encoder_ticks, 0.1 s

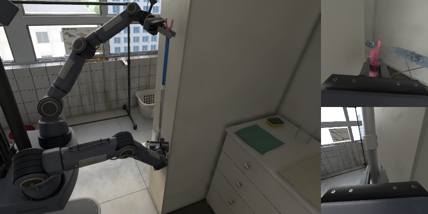R joints -10 94 -9 48 -82 -63 38, 635 162 838, 21 97 -8, 98 -21 0, 19. L joints 5 33 43 31 -4 65 -37, 642 133 1472, 64 -72 -27, -74 -67 0, 21. Torso joints 540. Base. Camera 344 -795 1715, 24 80 -55, 97 -24 7
1934,3118,1947,2598,1114,1326,2483,19,2110,2421,2541,2395,2006,2793,1624,21,540,0,0,2048

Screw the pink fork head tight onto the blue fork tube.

1933,3110,1952,2615,1125,1336,2468,32,2116,2413,2538,2416,2005,2775,1632,34,540,0,0,2048
